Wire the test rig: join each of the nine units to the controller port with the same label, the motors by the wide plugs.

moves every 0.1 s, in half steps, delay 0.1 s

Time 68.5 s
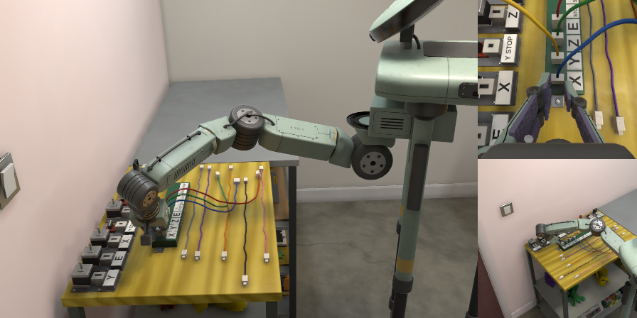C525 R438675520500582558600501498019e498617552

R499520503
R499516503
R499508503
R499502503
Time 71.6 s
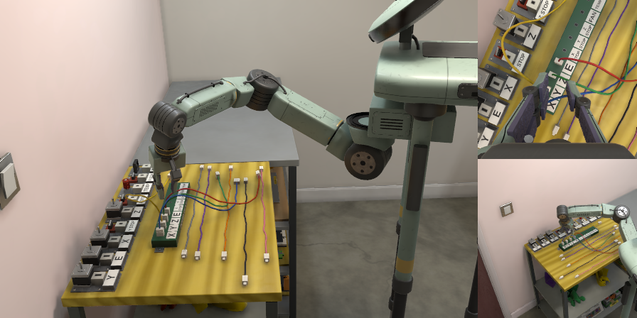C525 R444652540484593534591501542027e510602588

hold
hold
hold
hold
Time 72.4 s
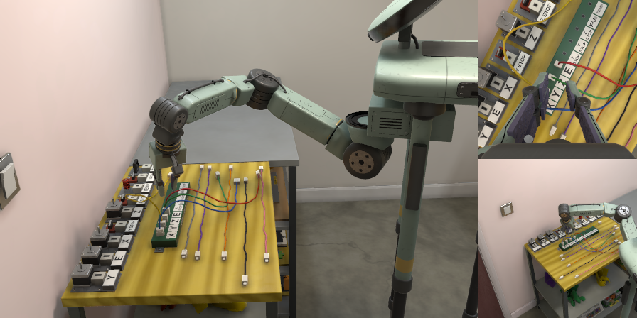C525 R444651541484593533590501544027e510602591

hold
hold
hold
hold
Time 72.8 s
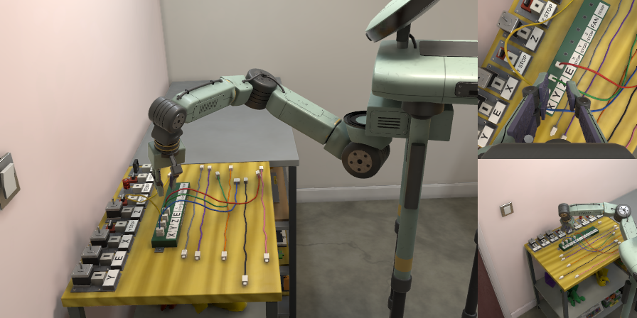C525 R443651541483593533590500544027e509602592

hold
hold
R501500508497494499500
R505500517494486496500
R508500531491476493500
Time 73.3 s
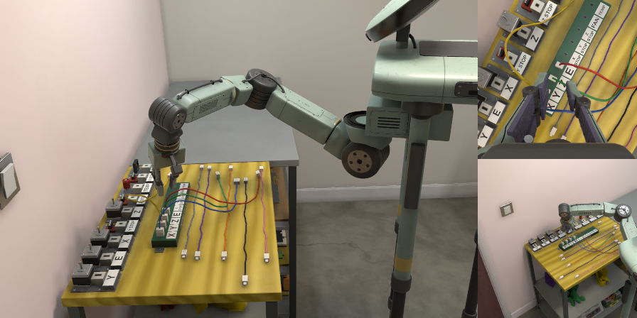C525 R443652542483593532589501546027e510602593

R512500545487466490500
R512500558486456486500
R514502563484450483500e535528570
R515508565484448481500e532532563
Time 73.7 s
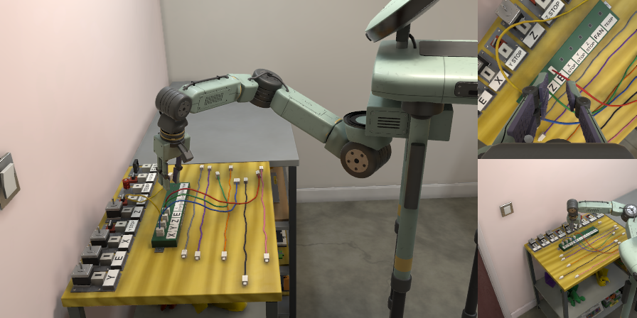C525 R445652550483596521578500563027e515606606

R514510568485446478500e525538552
R512514568488446477500e517538538
R513516564490446476500e510532526
R514516561492446475500e503522514
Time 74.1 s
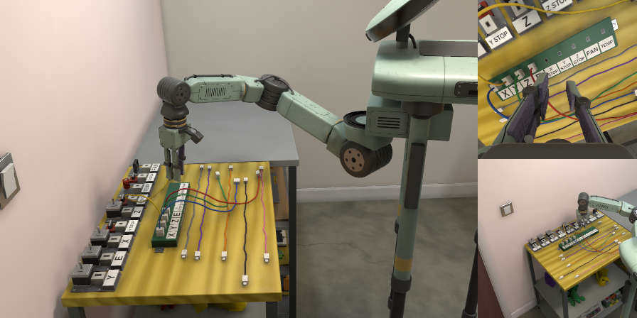C525 R449654566495600503542499591027e521614618

R513514564497446475500e504500505
R512516562499448475500e500490496
R513514559501448476523e498482490
R514516561503446475500e493488488
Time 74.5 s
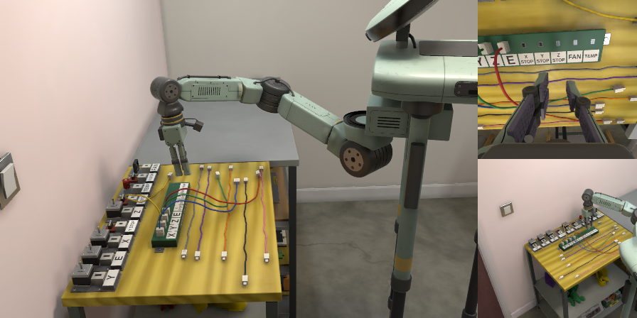C525 R451657580513599500503499600027e522616619

R512514558506446476500e491486484
R513516559509446475500e493482483
R513516559513446478500e496488489
R515516559513444478500e500490494
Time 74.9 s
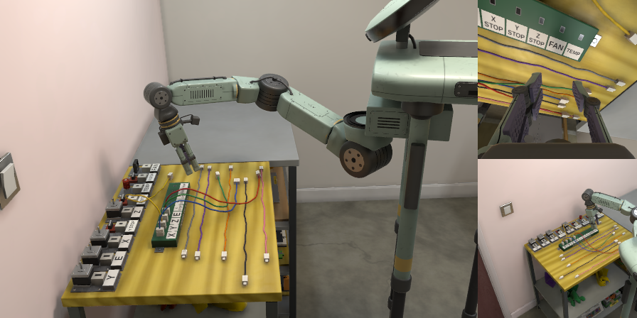C525 R454660593530595513463499593050e521612616

R517516558515446479500e506488498
R517516558519446482500e510486504
R516516556519448484500e518490512
R517516560520446486500e525488518
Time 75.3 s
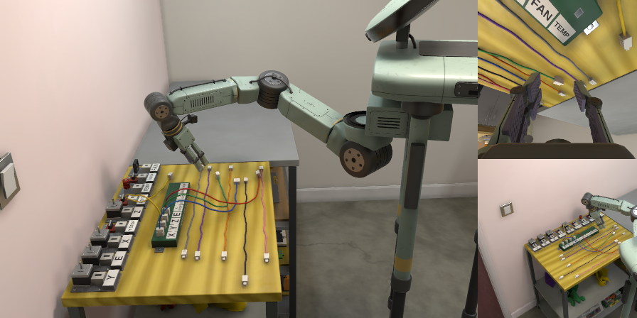C525 R457664605534588533432499573050e522610616

R519516559521446487500e532484522
R520516556522448489500e539478523
R520518556524448490500e545488532
R518516551521452494500e546494533
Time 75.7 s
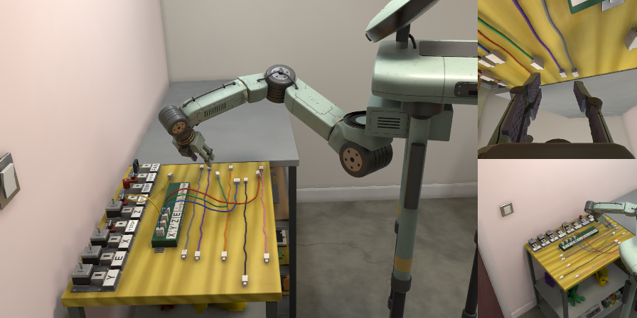C525 R462668619522576561406499535050e529607621

R515514543517460495500
R512508530512472497500
R507506519508482499500
R504502509
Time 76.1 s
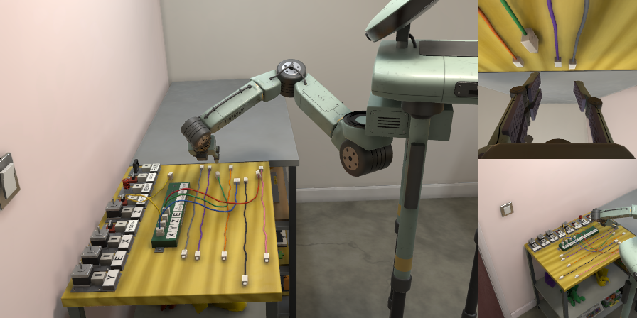C525 R466671629503566575400500504050e538605627

hold
hold
R499508503500500500469
R499518507
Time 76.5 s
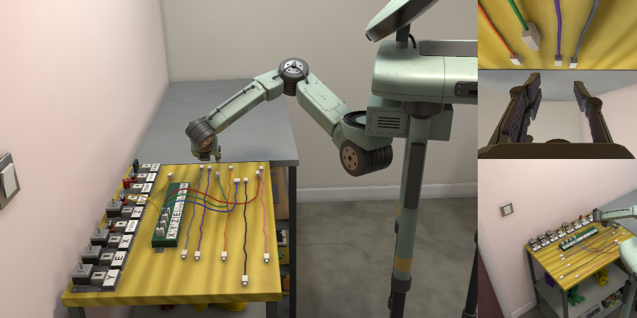C525 R466671630501564576400500501050e539604627

R498528512
R498536516
R498534512
R500528506
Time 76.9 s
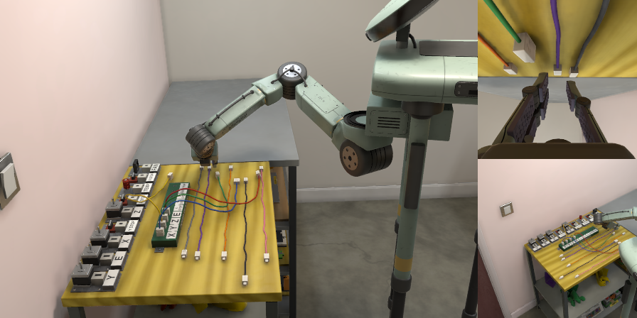C525 R466678633501564576400500501023e539608629

R501518502
R500512500
Re496496495
hold
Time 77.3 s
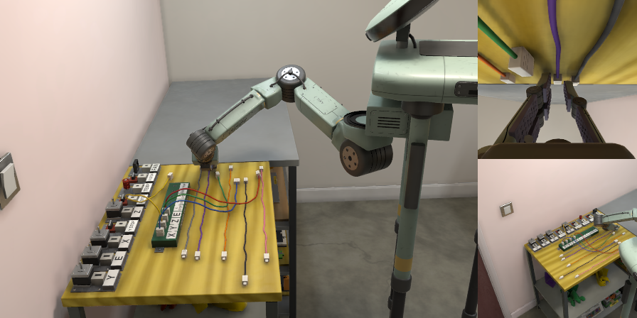C525 R466681633501564577400500501019e538610630

R500502500500500500500
hold
R500502500500500500481
hold
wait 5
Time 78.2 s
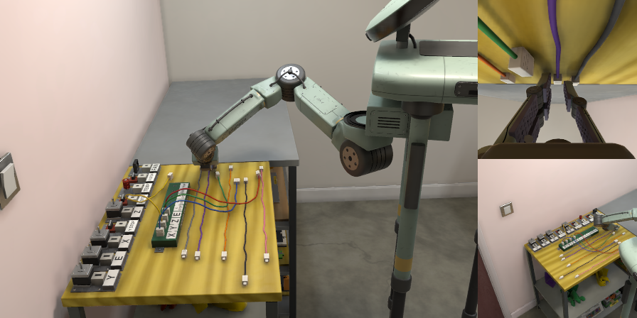C525 R466681633501564577400500501019e538609629

hold
hold
hold
hold
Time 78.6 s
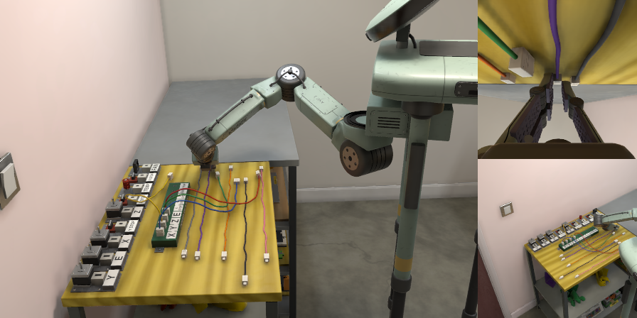C525 R466681633501564577400500501012e538609629

hold
hold
hold
R498496501494500500500
R499488503487500501500
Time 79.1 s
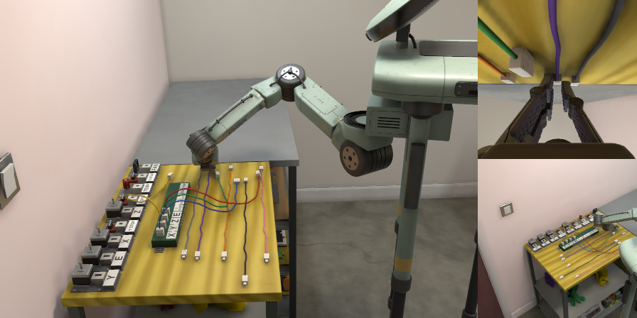C525 R466681633501564577400500501012e538610629

R500478506477500501500
R501470508468500500500
R496462506460500501500
R489456500453500501500
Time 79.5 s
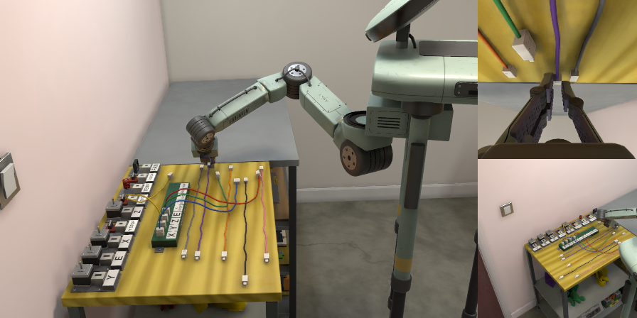C525 R466677634501576565400500501012e544608632

R483456490451502500500e520508513
R477460479451500500500e502512506
R470464467451500502500
R466468458453500501500
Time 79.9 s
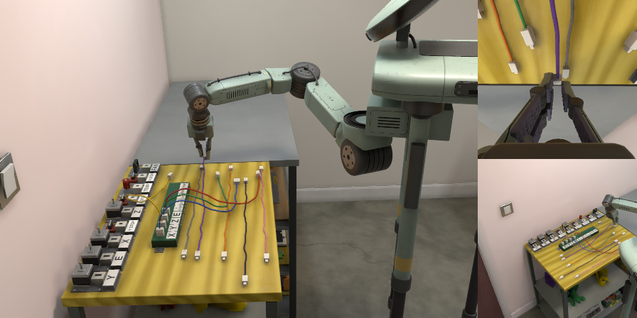C525 R462667632501594533400500502012e549610635

R465472445453500501500
R466478432453500501500e463526493
R467484416457500500500e466524490
R468490403459500499500e463530489
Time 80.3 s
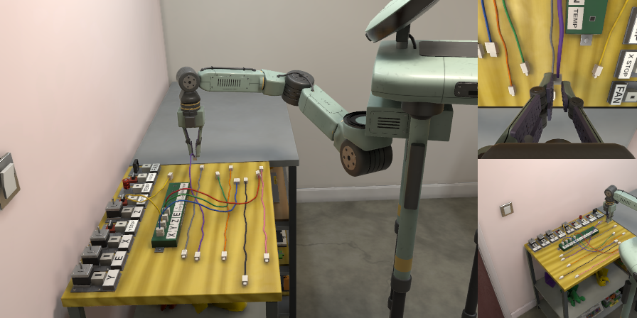C525 R455661620500600498400500502012e543616635

R469496396458500502500e467538492
R469498396458500502500e468540491
R471500395460502501500e466544490
R471504395461502500500e465546488
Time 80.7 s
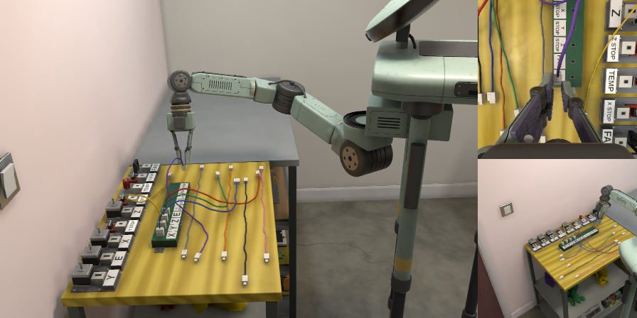C525 R448660598499594467400500502012e535624632

R472512403466500501500e474546489
R475522415470500501500e474548489
R479532431477500501500e484548491
R483536447484500502500e489544494
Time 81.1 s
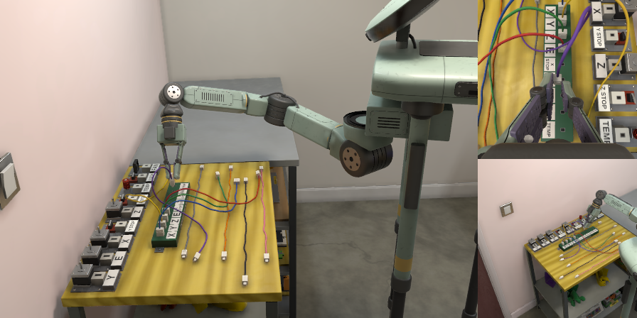C525 R442662576499582443400501502012e528634629

R488536464488500503500e495536498
R494530479494500500500
R499524492
R499516498
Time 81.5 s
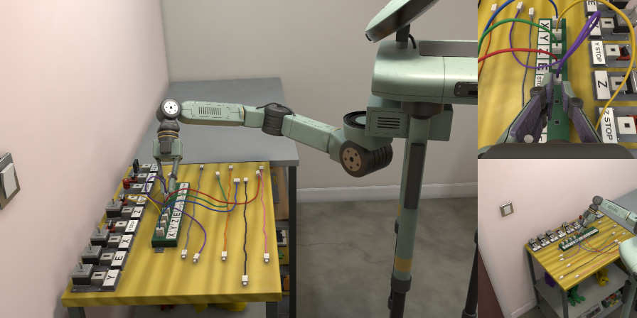C525 R439670568499577436400500502012e525641628

R500508500
hold
hold
hold
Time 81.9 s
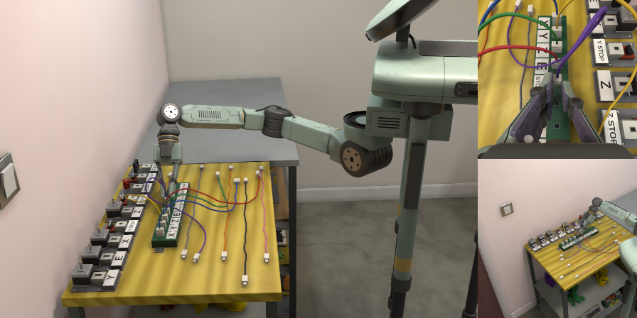C525 R439672567499577436400500502012e525643628

R501502502
R501506502500502500500
R500508500
R502510499
R502510499
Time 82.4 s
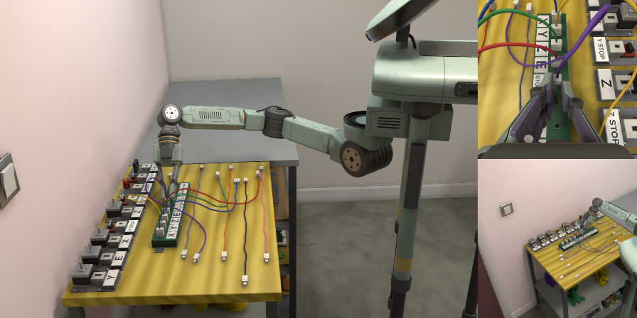C525 R439673567498577436400500503012e526643629

R500508500
R499510498
R499510498
hold
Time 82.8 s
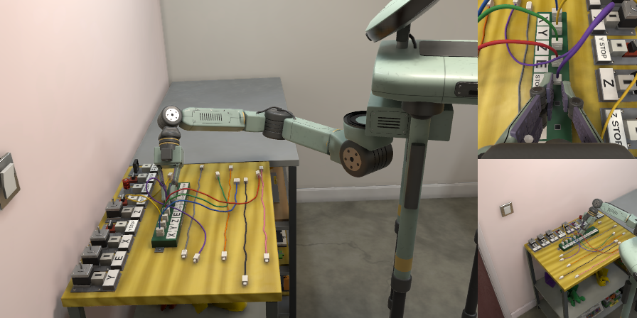C525 R439674567498576436400500503012e526644629

hold
R499512498
R499516498
R499518498506500500500
R499522498513500499500
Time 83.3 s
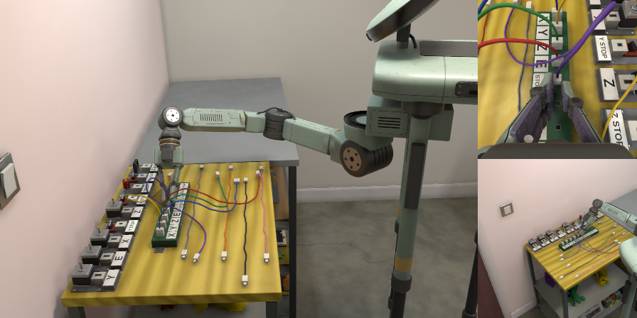C525 R439675567498576435400500503012e526645629

R497522499514500499500
R497520499514500499500
R497522499
hold
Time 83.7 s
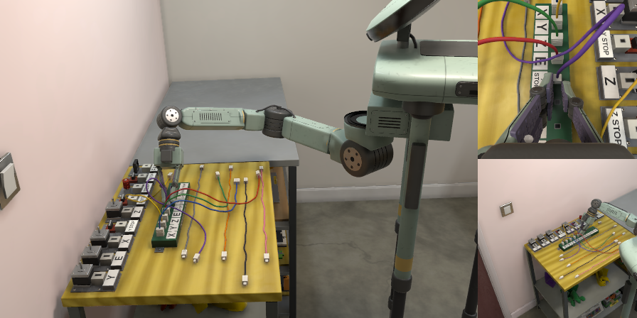C525 R439675567498581441400500503012e525643628

hold
R499516498
R499508498
R498502501
R498498501e499484498
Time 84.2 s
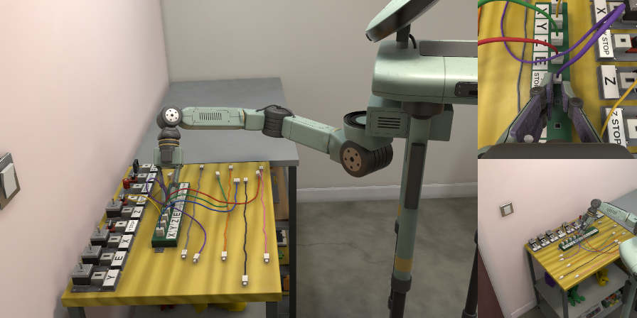C525 R439675567498581442400500503012e525642628

R498496501
hold
hold
R500500500500500500500
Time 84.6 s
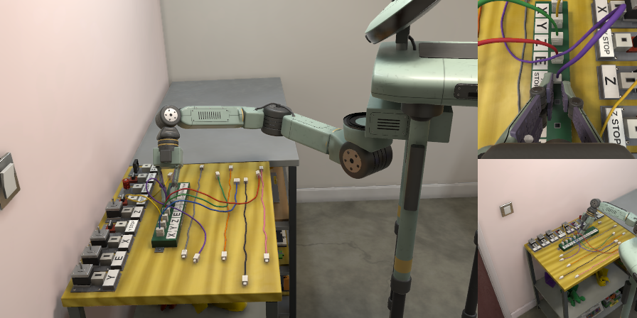C525 R439675567499582443400501503012e525640628

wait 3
R500500500500500500510
R500500500500500500508
hold
hold
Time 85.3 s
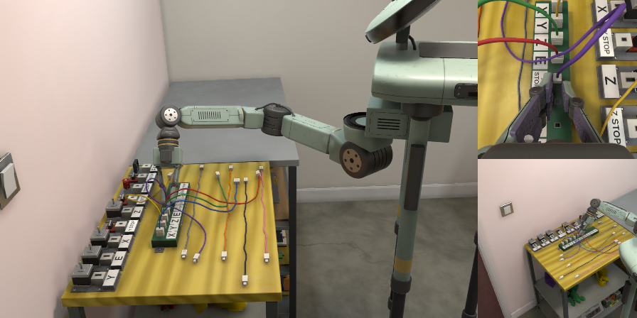C525 R439675567499582443400501503016e525640628

hold
hold
R500490506
R503476514503500501500
R513458527509500501500
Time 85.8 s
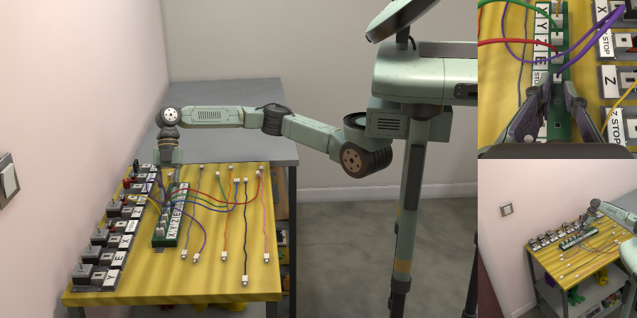C525 R439675567499582443400501503020e525640628

R527442535515500500500
R543432543523500499500e531432513
R560434553534500499500e545414514
R575454558544500497500e558416516
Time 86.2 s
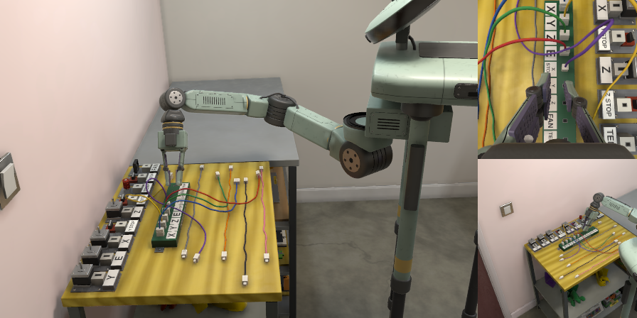C525 R445663575498588453400500503020e530630630

R588476564551500497500e564424515
R594500568555500497500e571432515
R599518570559500496530e576438513
R602528571559500496500e569456511
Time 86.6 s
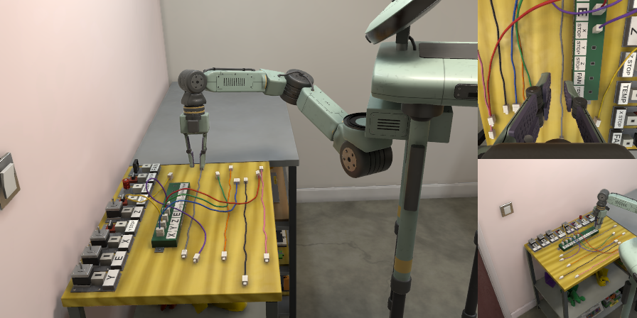C525 R463657589499599489400499503020e544613634

R602532573561500497500e564478515
R603532575561500497500
R600532572559500496500
R599532570559500496500e550486506
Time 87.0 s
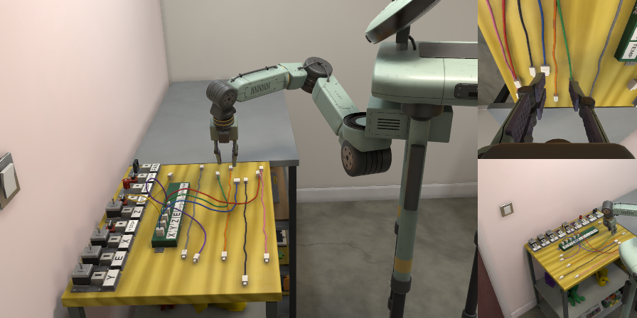C525 R486663605500594533400499503040e560606637

R590530563552500496500e538500509
R579528557546500497500
R563520546536500499500
R542514529525500499500
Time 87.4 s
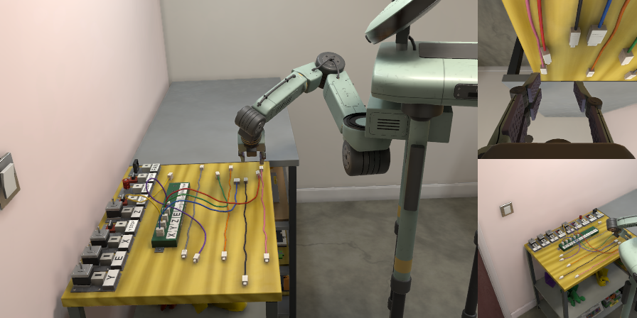C525 R506669619501574567400500502050e569603637

R525510518516502498500
R510506509
R503502503
R502500499500500500500
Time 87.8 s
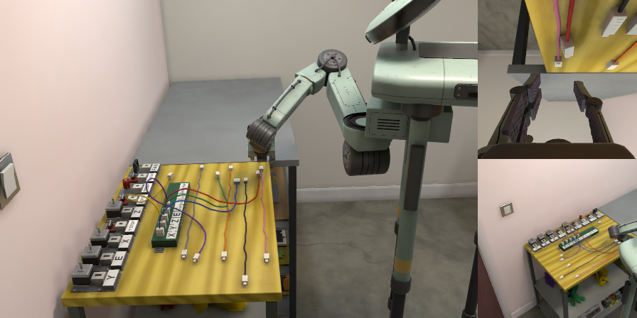C525 R512671624502564577400500503050e571601637

hold
R498502501500500500469
R500508504
R499516509
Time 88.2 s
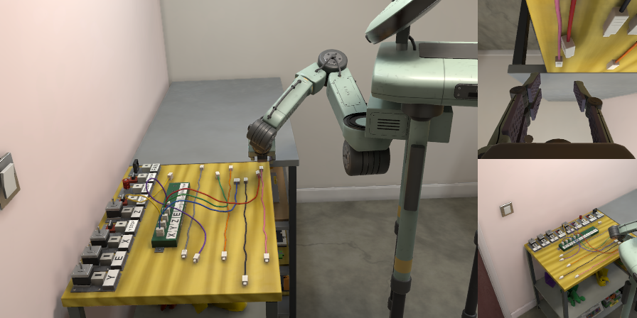C525 R512671624502564577400500503050e571601637

R497528514500498500500
R496536517
R498532512
R500526506
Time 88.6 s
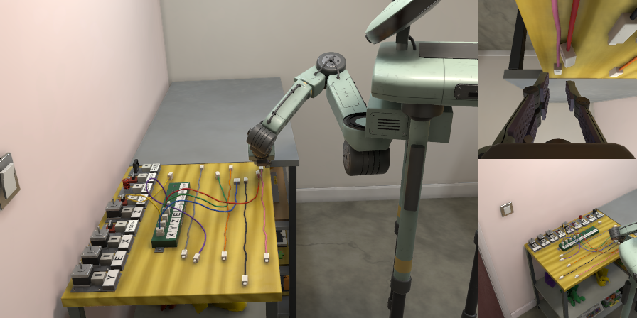C525 R512677627502564577400500502021e571604638

R499518503
R498510501
R500504500
hold
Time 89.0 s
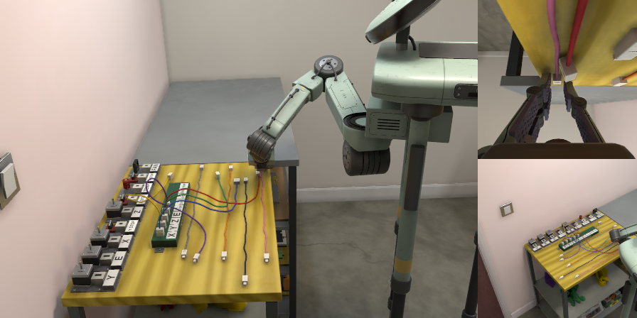C525 R511681628501564577400500502019e569606639

R500504500500500500481
hold
hold
hold
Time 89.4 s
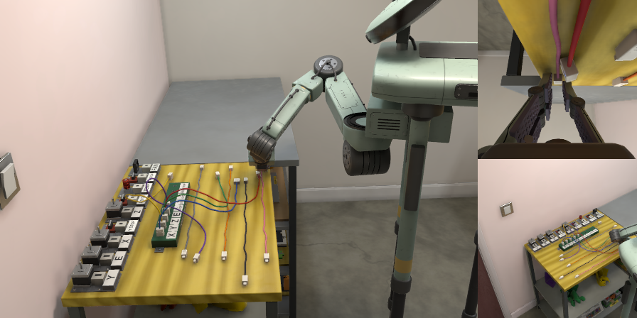C525 R512681628502564577400500502013e569607639

hold
hold
hold
hold
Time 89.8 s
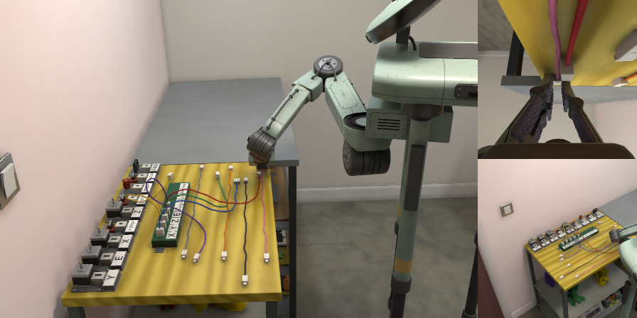C525 R512681628502564577400500502012e569607639

R498496501494500500500
R498488501490500502500e528490500
R499478503484500502500
R493468505478500500500
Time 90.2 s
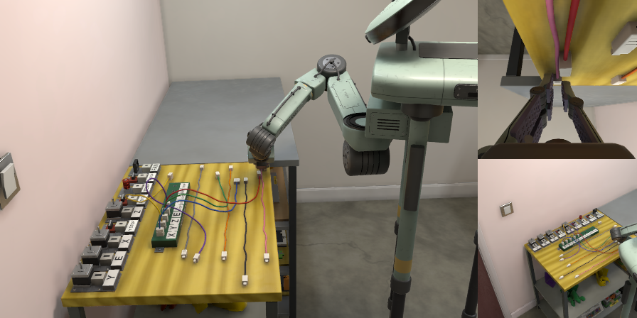C525 R511680628501568573400500502012e572606639

R481462506470500499500
R465462503466500501500
R445466503464500501500
R426470499464498501500e475518508
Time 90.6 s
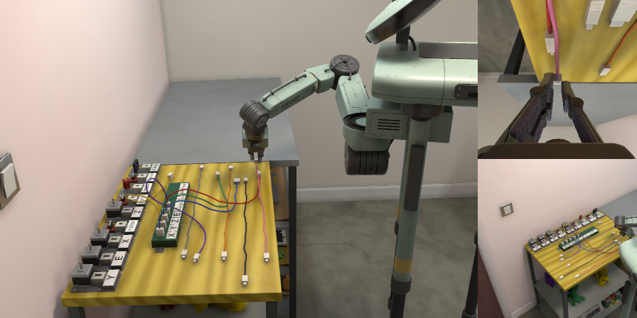C525 R505671629501583555400500502012e581607640

R418476498466498501500e455518505
R411478499466500501500e444524505
R409478498465500503500e439528503
R408478496465500503500e433528499
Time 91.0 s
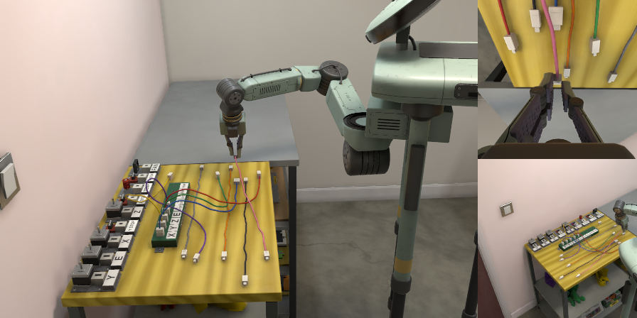C525 R487666628501595530400501502012e572611642

R415480491465500503500e433526494
R419482481464500501500
R431486463464500501500
R441488444462500502500
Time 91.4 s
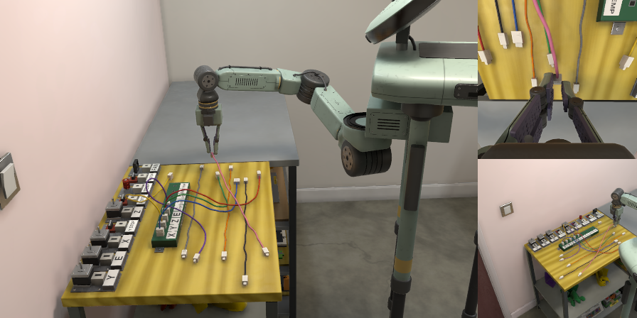C525 R468661625501600502400501502012e557617641

R451492425460500503500e452528489
R458494411460500503500e457530489
R461496402460500501500e461534490
R463498403460500501500
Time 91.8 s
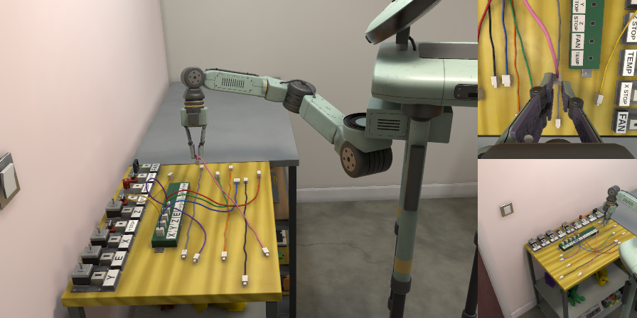C525 R458659607499596472400500502012e545624638

R464502409462500502500
R460508415466500501500e459546484
R456518423470500501500e460540481
R454524434475500501500e464540480
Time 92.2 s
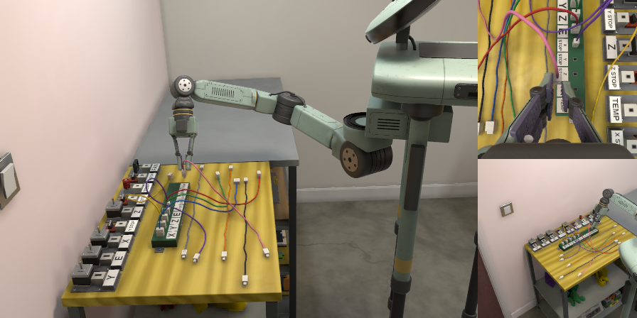C525 R449660587499585447400500502012e536633635

R459530452481502501500e467534481
R466536464487502501500
R478534477492500501500
R487528488
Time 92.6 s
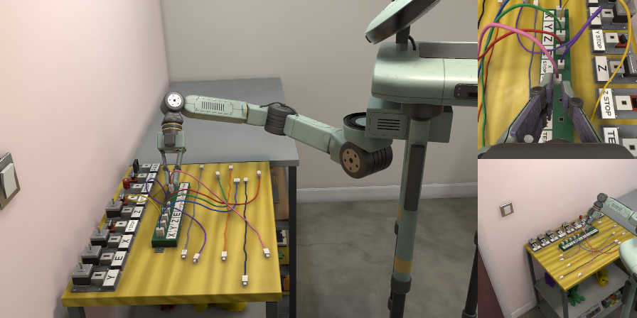C525 R440668577499577437400500502012e528641630

R494520496
R499512498
R500506500
hold
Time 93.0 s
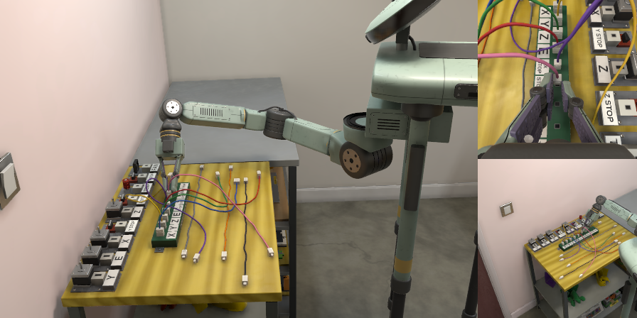C525 R439671576499577436400500502012e527645630

hold
R500500500
hold
R500504500
R500508500
R500510500
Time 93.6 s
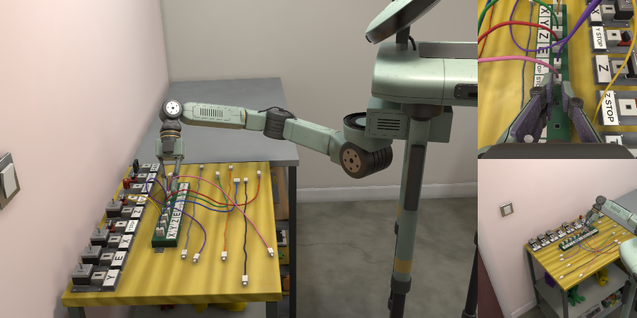C525 R439672576499577436400500502012e527645630

R500510500
R500508500
R500508500
R500510500
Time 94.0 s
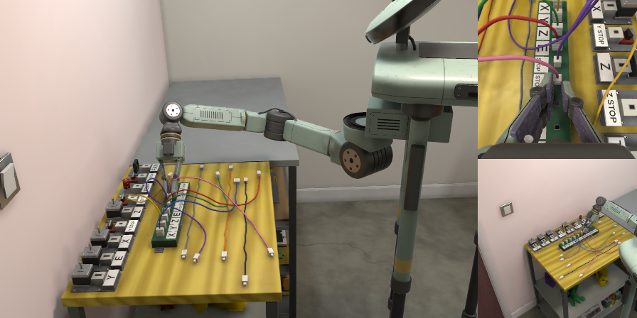C525 R439674576498577436400500502012e527646630

R500510500
R500510500
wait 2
R501514497
R501516497504500500500
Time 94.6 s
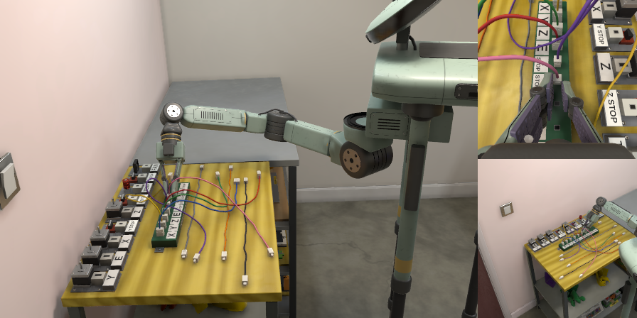C525 R439674576498576435400499502012e527647630

R500522496508500499500
R500524496512500497500
R499524496516498498500e494480496
R499528498518498497500
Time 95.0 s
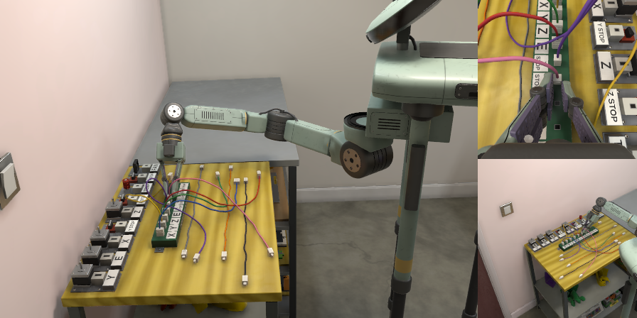C525 R439675576497578438400498503012e528647630

hold
hold
hold
R501516497506500498500
